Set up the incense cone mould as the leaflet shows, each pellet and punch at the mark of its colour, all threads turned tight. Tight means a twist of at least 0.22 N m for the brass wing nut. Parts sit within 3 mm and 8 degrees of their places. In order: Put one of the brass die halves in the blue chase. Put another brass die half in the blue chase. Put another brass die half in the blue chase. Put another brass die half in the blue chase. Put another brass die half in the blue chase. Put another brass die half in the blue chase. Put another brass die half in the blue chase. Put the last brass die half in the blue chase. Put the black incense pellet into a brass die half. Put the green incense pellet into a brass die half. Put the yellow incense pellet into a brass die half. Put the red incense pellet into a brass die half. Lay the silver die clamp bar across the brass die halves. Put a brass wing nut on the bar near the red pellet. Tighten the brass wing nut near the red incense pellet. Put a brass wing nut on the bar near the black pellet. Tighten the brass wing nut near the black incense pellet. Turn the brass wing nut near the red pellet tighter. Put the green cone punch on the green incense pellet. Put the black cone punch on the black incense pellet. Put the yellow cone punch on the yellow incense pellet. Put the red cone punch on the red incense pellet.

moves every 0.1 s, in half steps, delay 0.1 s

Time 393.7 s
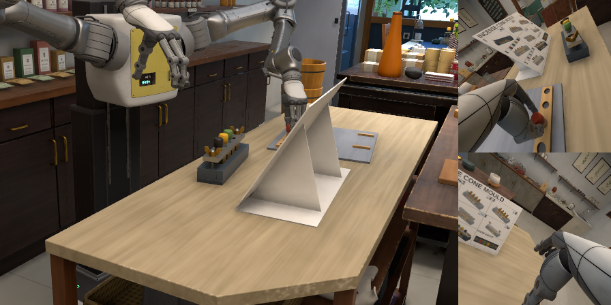C517 R467544521500600500581500442104t509490633i525612635m506613635r489613631e363510552 L556606670500600500477500597012t515470634i517430636m506453580r489457571e551515774

Lt501488497i502512496m500500496r500500497
Lt501486496i502513496
Lt501486496m500500497r500500497
L498486501t501486496i501513496m500500497r500500497
L498464501t501486496m500500497r500500497
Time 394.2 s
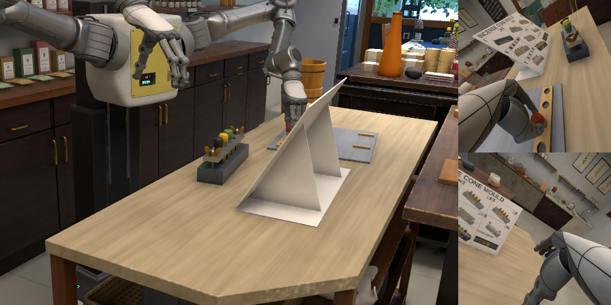C517 R467544521500600500581500442104t509490633i525612635m506613635r489613631e363510552 L556606670500600500477500597010t515468634i517432635m507452576r489457567e551515774

L501436490500494500500t501486496m500500497r500500497
L504410473500484500500t501486496m500500497r500499497e489450483
L506406446502472499500t501487496m500500497r500499497e504446455
L502416415502464499500t501487496m500500497r500499497e521450419
L490438392500458500500t501486496m500500497r500499498e535462382
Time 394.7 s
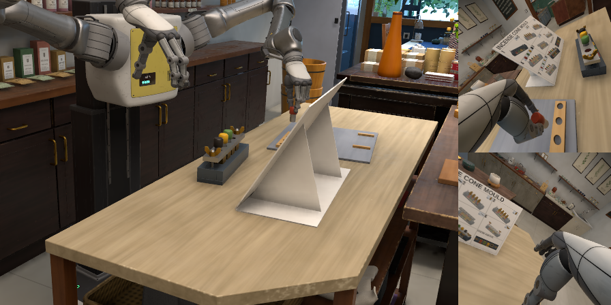C517 R466544521500600500581500442104t509490633i525612635m506613635r489613631e363510552 L557587662500600500464500593010t515468634i516432635m507452571r489456562e549506771

L467464383500454500500t501486496m500499497e538470356
L441484388499450498500t500486496r500498499e530476337
L417494399499448498500t500486496e515476325
L402496408499448498500t500486496e497472316
L396498417499450498500t500486496e473470312
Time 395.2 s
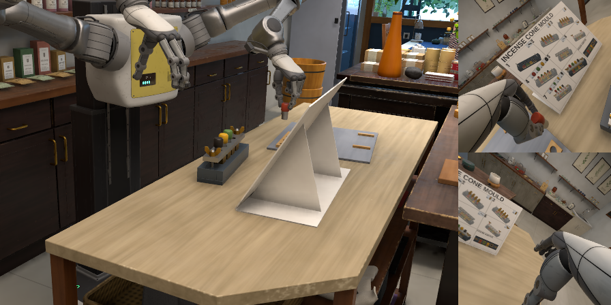C517 R467544521500600500581500442104t509490633i525612635m506613635r489613631e363510552 L544581634499600500428499569010t515468634i516432635m507451568r489453560e556497735

L390500423501452497500t500486496e452470316
L386500431501456497500t500486496e434474326
L387502440499462498500t500486496e425480344
L392508451500468500500t500486496e423490367
L416520466500478500500t500486496e439506399
